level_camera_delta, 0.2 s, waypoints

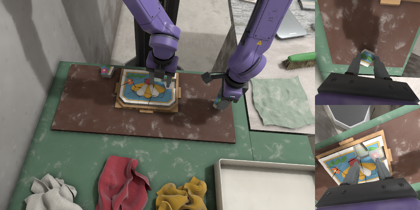R 41 638 442, 0 100 0, 97 0 -22, 49. L 256 642 369, 0 100 0, 18 0 98, 39. Camera 704, 4 88 47, 100 -5 0

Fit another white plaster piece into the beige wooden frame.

R486498505 L485485508500534500491
